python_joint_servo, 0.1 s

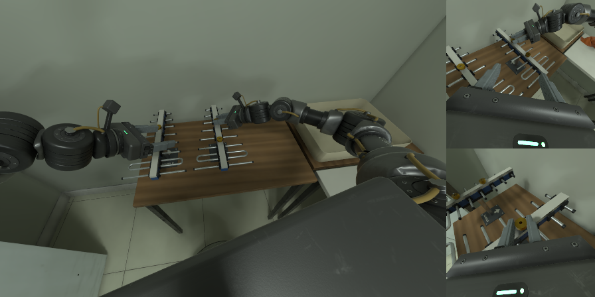R joints 54 49 -66 97 -26 -6 -113, 643 -195 181, 59 66 -47, 74 -67 0, 24. L joints 67 36 -56 130 -60 -22 -78, 486 34 322, 37 -76 -53, -90 -44 0, 80. Torso joints 796. Base. Head -21 53. Camera 117 -27 684, 57 -21 -80, -35 -94 0
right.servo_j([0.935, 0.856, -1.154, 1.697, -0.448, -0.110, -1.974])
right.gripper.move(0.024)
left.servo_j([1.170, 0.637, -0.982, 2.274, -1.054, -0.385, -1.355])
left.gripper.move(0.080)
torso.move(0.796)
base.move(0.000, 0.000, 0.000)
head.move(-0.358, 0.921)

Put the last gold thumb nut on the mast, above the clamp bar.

right.servo_j([0.937, 0.849, -1.156, 1.678, -0.449, -0.104, -1.979])
right.gripper.move(0.000)
left.servo_j([1.168, 0.636, -0.982, 2.266, -1.052, -0.381, -1.362])
